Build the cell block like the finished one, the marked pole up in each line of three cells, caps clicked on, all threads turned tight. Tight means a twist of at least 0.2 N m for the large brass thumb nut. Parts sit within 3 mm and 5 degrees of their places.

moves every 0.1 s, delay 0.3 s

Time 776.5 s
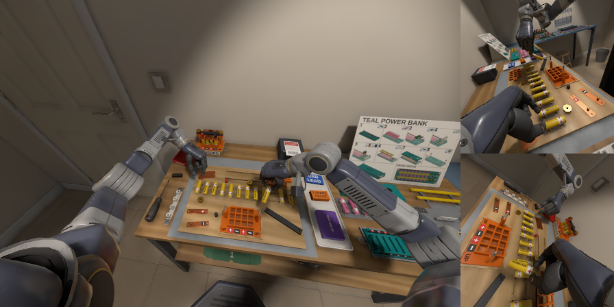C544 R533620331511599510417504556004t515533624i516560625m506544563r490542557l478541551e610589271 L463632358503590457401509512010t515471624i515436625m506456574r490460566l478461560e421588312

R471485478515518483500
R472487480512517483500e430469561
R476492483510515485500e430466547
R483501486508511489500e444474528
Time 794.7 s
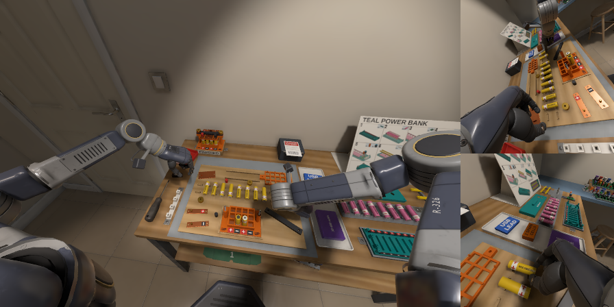C544 R563640329498590543599509486004t515532624i516559625m507544569r490540562l479539556e594547295 L454616345500600500402500479011t515471625i515435625m507457574r490460566l478461559e381564281

R478488499494522504500m500500497r500501497l500501498
R475491498493527505500
R474492499493529506500m500501497l500501498
R475492500493530506500r499501499e482511511
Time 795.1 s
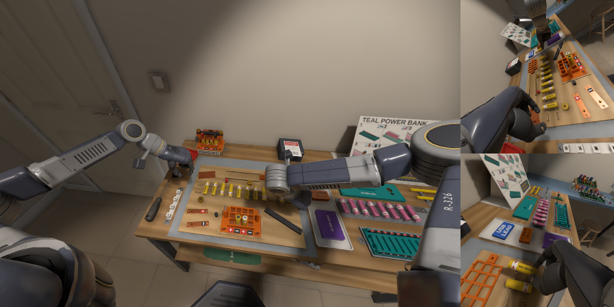C544 R557632330503593537593511464004t515532624i516559625m507544566r491541558l479540553e590545297 L454617345500600500402500479011t515471625i515435625m507457574r490460566l478461559e381564281

R478492502494530506500e484510509
R479492503495529507500e490512506
R481492503496529508500r500501499l500501500e495509503
R483492504497530509500
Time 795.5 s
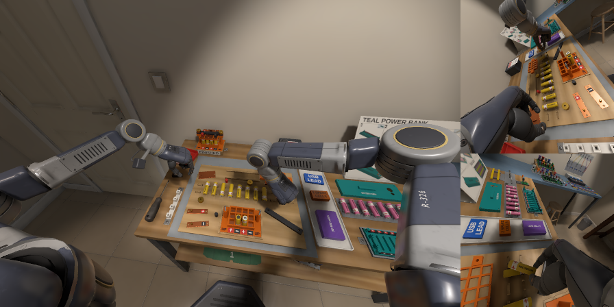C544 R546628330509597524565512425005t515532624i516559625m507545563r490542557l478541551e582550302 L454616345500600500402500479011t515471625i515435625m507457574r490460566l478461559e381564281

R486492504499530509500
R488492504499529509500
R489492504500529509500e511505495
R490492503502529509500e515502493
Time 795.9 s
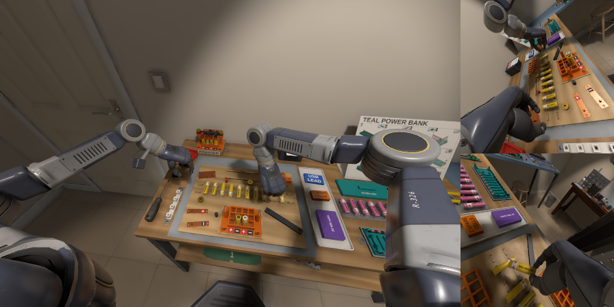C544 R537625331505599516523514404005t515532624i516559625m507545563r490543556l478542551e582554302 L454616345500600500402500479011t515471625i515435625m507457574r490460566l478461559e381564281

R492492502503530509500e521502489
R494493501503530509500e524504487 Le501495503
R495493500504529509500e526504484
R496493499506529508500e528503481
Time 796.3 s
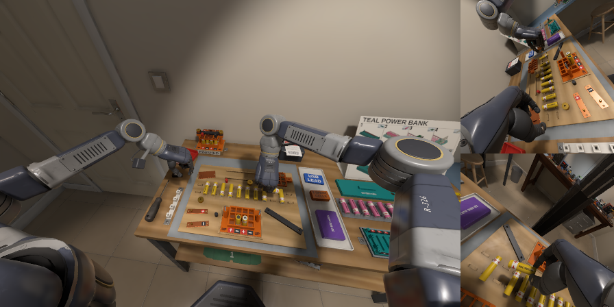C544 R532621334498599517470516406005t515532624i516559625m507545563r490543556l478542551e589556299 L454616345500600500402500479011t515471625i515435625m507457574r490460566l478461559e381564281

R496493497507530507500e528501478 Le502502503
R496493496507530507500e526497477
R497493494507529506500
R497493494508529504500
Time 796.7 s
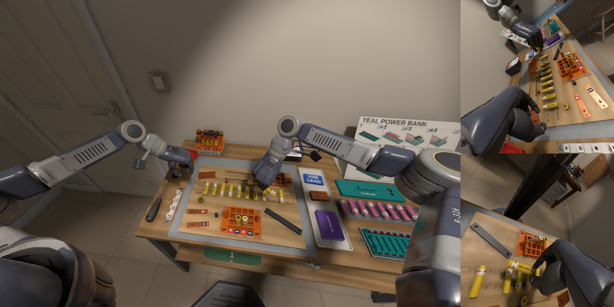C544 R530619334497597526434517427005t515532624i516559625m507545563r490543556l478542551e601557291 L454617345500600500402500479011t515471625i515435625m507457574r490460566l478461559e380563281

R497494492509530503500
R497494491509530502500e511473482
R496494490508528502500e504470488
R495495490508527501500e501482494
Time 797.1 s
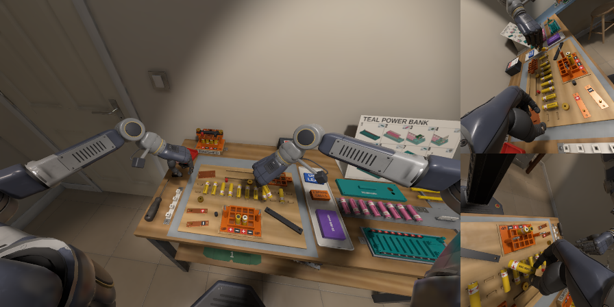C544 R528615332505593537408519466005t515532624i516559625m507545563r490543556l478542551e610552280 L454616345500600500402500479011t515471625i515435625m507457574r490460566l478461559e380563281

R494496489508526500500e499498501
R494495489507526499500e494508510
R494495489507527498500e487508519
R492495489508529497500
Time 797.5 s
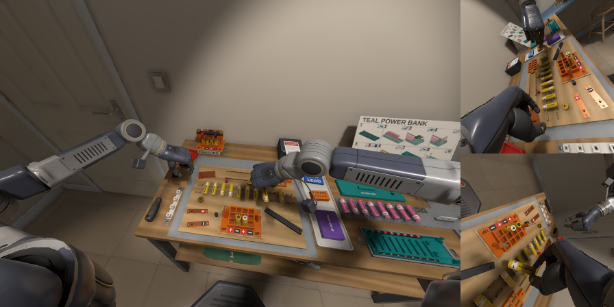C544 R527614328521588543402520509005t515532624i516559625m507545563r490543556l478542551e611544277 L454616345500600500402500479011t515471625i515435625m507457574r490460566l478461559e381563281

R490494488509530495500
R489494488508531494500
R489495488507530494500e441494539
R491496489507527494500e440490530
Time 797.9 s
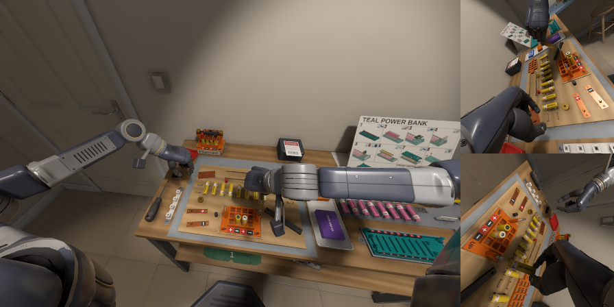C544 R524611323544581539416521551005t515532624i516559625m507545563r490543556l478542551e600546290 L454616345500600500402500479011t515471625i515435625m507457574r490460566l478461559e380563281

R492499489506522495500e449494522
R495506489504516497500e461504514
R497516489502510498500e473512510
R499524489e482516507
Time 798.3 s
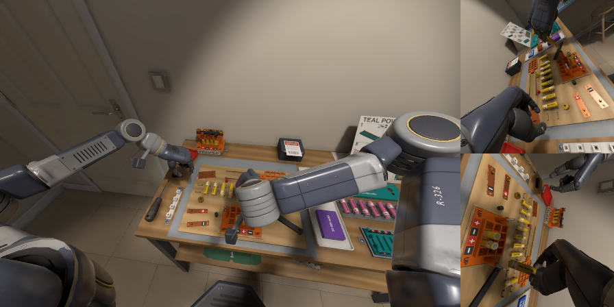C544 R521610318563574525445519581005t515532624i516559625m507545563r490543556l478542551e576543303 L454616345500600500402500479011t515471625i515435625m507457574r490460566l478461559e381563281

R500525490
R501519492
R501511494
hold
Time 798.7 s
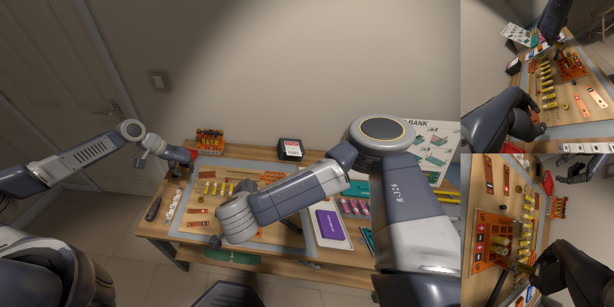C544 R520619314566572521453519586005t515532624i516559625m507545563r490543556l478542551e567549307 L454616345500600500402500479011t515471625i515435625m507457574r490460566l478461559e381563281

hold
hold
R500508498501500501500 L504501501498502500500
R498516497502500501500 L508505504495504499500
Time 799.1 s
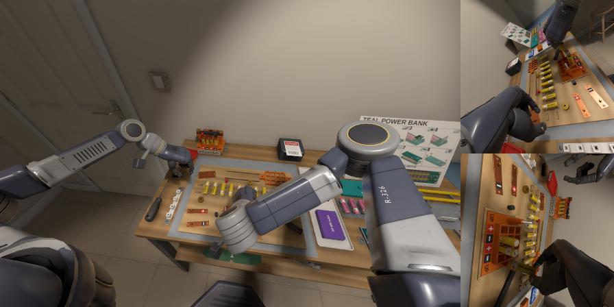C544 R520622312566572521452519586005t515532624i516559625m507545563r490543556l478542551e566551307 L454616345500600500402500479011t515471625i515435625m507457574r490460566l478461559e381563281

R498514497 L513511508492507497500
R499510497501500500500 L517514511489510496500
R499507498 L517514511489509497500
R501506499 L516512509490508497500
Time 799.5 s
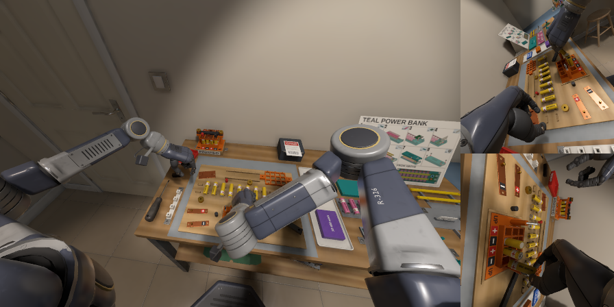C543 R519627312566572522452517586005t515532624i516559625m507545563r490543556l478542551e564555308 L457619347503600493401501485011t515471625i515435625m507457574r490460566l478461559e385566288

R502504499502500499500e497500501 L514511507491508498500
R501502499504500498500e490499501 L514511508491508498500
R499502497507500496500 L517513510489509498500
R497503494510500494500 L519515511488510498500
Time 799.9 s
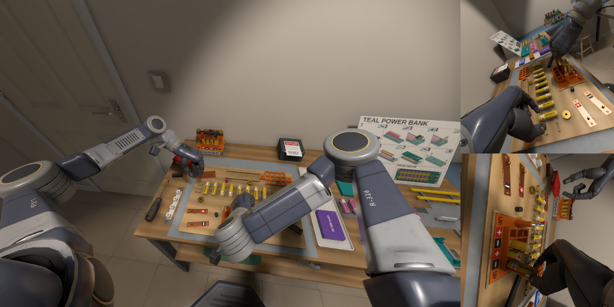C544 R519630311566571523452516586005t515532624i516559625m507545563r490543556l478542551e562557308 L464625351505597476400505498011t515471625i515435625m507457574r490460566l478461559e396571300

R496504491512498493500 L516512509490508499500
R496504490511496494500e463504499 L509507505494505500500
R497505489507495499500e473495498 L504502501
R498505491503494505500e492495499
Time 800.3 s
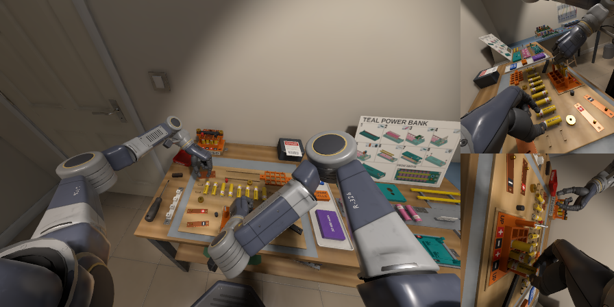C544 R518630310571561534452507588004t514533624i516559625m507545563r490543556l478542551e550560309 L471631355503591459401508511011t515471625i515435625m507457574r490460566l478461559e414575312

R500504494499495509500e510496501
R502501497496497511500e522493502
R502500498494498511500
R501500498494498511500
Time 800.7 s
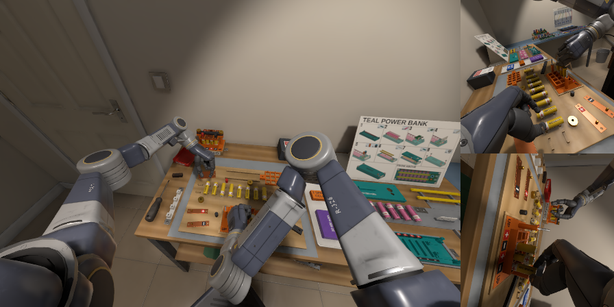C544 R516632308565562543446499584005t515533624i516559625m507545563r490543556l478542551e545558309 L472632355503590457401509512011t515471625i515435625m507457574r490460566l478461559e418576314

R500500497496498507500
hold
hold
hold
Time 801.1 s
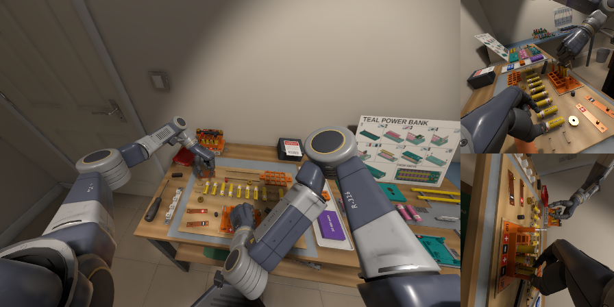C544 R516632307554574540443498582005t515533624i516559625m507545563r490543556l478542551e554555309 L472631355502590457401509512011t515471625i515435625m507457574r490460566l478461559e417576314

hold
Re506506500
R501500499e513515500
Rt503514496i502487496e515518499
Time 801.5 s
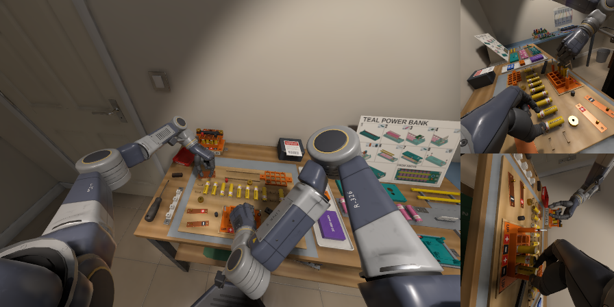C544 R516632307554574540443498582005t515533624i516559625m507545563r490543556l478542551e554555309 L472631355503590457401509512011t515471625i515435625m507457574r490460566l478461559e417576314

Rt501506499i501494499 L501503499
R501499499500500501500t500499500i500501500e502496500 L501508499
R500499499t500498500i500501500 L500515499
Rt500498499i500502499 L500521499e510508502
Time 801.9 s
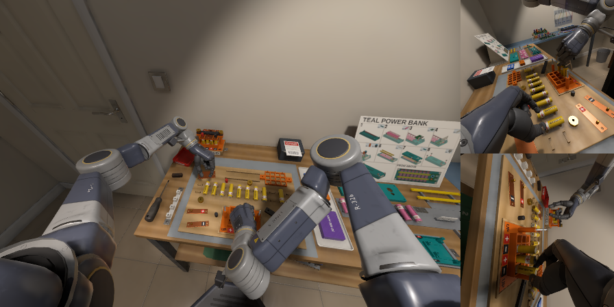C544 R516633307554574539443498582005t515532624i516560626m507545563r490543556l478542551e559562309 L472632356502590457401509512011t515471625i515435625m507457574r490460566l478461559e417576314

R500496499t500499500 L501522499e511508502
R501491499 L501518499e511508502
R501482500 L500513499e509506501
R501474501i500502500m500500502r500498502l500499501 L500508499
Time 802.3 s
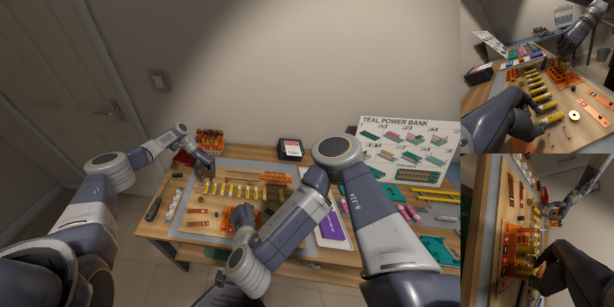C544 R516632307554575539443497582009t515530624i516562625m507545563r490543556l478542551e558560309 L472641356503590457401509512011t515471625i515435625m507457574r490460566l478461559e421580314

R502474505498498501500m500499507r500499504l500500503 L501504498500499500500
R504481509496496504500m499500505l500499504
R507491515492492509500m499500503r500499506 L500500499
R509500520489488512500t500499500m500498504r500499505l501497504e572479471 Lt500502500
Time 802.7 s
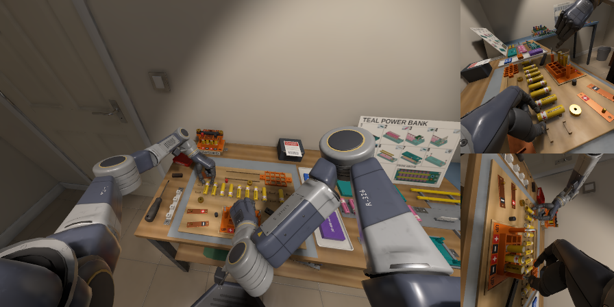C544 R516623308553576539442498582010t515529624i516564625m507544566r490541558l478541552e564553308 L472645356503590457401509512010t515470624i515435625m507457574r490460566l478461559e423582315

R510505522486485514500m500498504r500499505l501499504e576487459
R510507524484484515500m500499504r500500502l501499503e573505452 Lt499503500
R510506524485485514500r500500501e556507456 Lt499503500
R508505522486486512500l500500501e529492470
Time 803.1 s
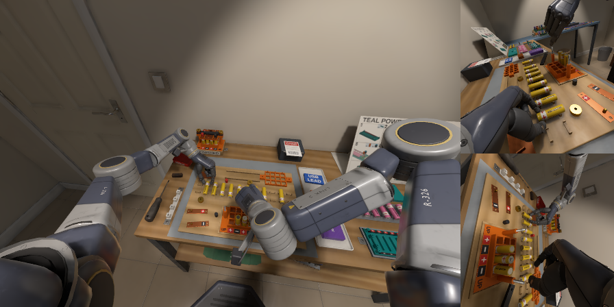C544 R518622316534588532430501571009t515529624i516565625m506542571r490540565l479539558e591545296 L472645356503590457401509511009t516470624i515435625m507457574r490460566l478461559e422582315

R506505521486488511500m500501501e508480485
R505504521488490509500m500501501e504488493
R505503520490491508500m500501501e507514497
R506504519488490507500e511542499 Lt499503501
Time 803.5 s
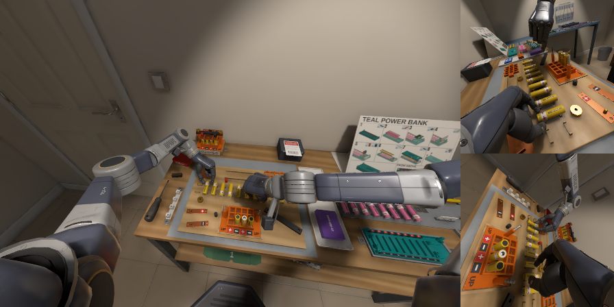C544 R521625326511598515416501554010t515529624i516565625m506542573r490540566l479539559e606542283 L472645356503590457401509511010t515471624i515435625m507457574r490460566l478461559e422582315

R506505519486488507500e506556503
R505507519484487507500e493552511
R504507521483486506500e479539521
R504507523482485506500e468529528
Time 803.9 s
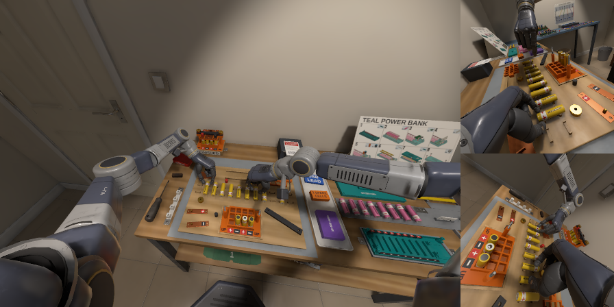C544 R524628335499600498409500541010t515529624i516565625m506543574r490540566l479539559e609557282 L472646356503590457401509511010t515471624i515435625m507457574r490460566l478461559e422582315

R504507523483487505500e461522530
R505506520485489504500e458514528
R504504514489491503500
R503502508494495501500
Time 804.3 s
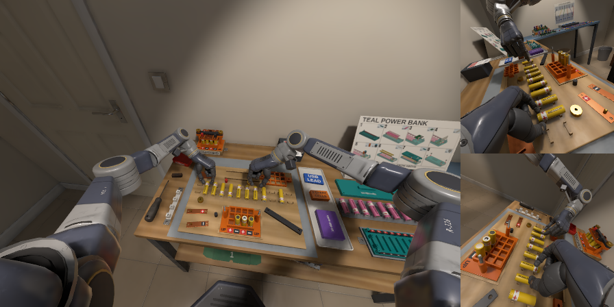C544 R525630344493595470402499521010t515529624i516565625m506543574r490540566l479539559e597570293 L472645356503590457401509512010t515471624i515435625m507457574r490460566l478461559e422582314

R502500503497498500500 Lt499504501
R501500500
Lt499504501
hold
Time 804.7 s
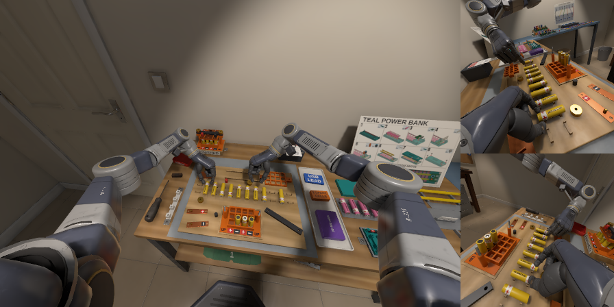C544 R527632348493590458401498512010t515529624i516565625m506543574r490540566l479539559e585573299 L472645356503590457401509512010t515470624i515435625m507457574r490460566l478461559e422582314

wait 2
Lt499505500e504506500
hold
Lt499496500i500505500e504507499
Lt500497500i501505500
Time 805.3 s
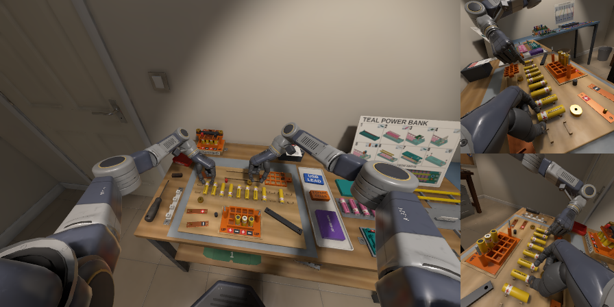C544 R527632348493590458401498512010t515529624i516565625m506543574r490540566l479539559e585573300 L472645356503590457401509512010t515470625i515435625m507457574r490460566l478461559e422583314

Lt500496500i501505500
Lt500496500i500501500
Lt500496500
L500499498t500498499i501507498
